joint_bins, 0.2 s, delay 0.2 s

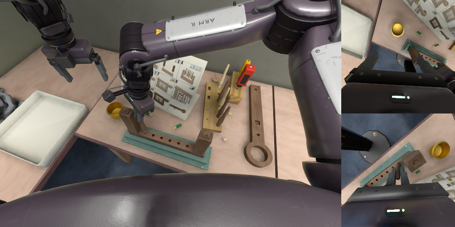R joints 107 2 -106 94 -63 23 58, 392 105 223, -13 16 -98, 80 60 -1, 12. L joints 138 42 -133 102 -77 31 140, 488 264 333, 0 0 -100, 0 -100 0, 110. Torso joints 809. Base. Camera 125 0 685, 51 -2 -86, -4 -100 0

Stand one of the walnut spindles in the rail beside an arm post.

128 127 127 127 128 128 127 0 128 128 128 127 128 128 127 255 128 128 128 128
